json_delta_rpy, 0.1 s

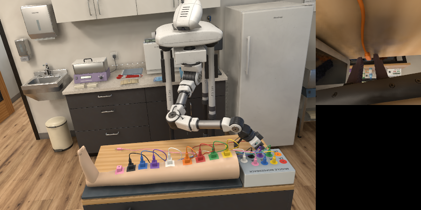R 757 315 879, 11 68 -73, -99 0 -15, 25. Base. Camera 1872 -174 1712, -91 -4 -42, 0 100 -9

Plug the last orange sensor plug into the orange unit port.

{"arm": {"grip": 0.00}}
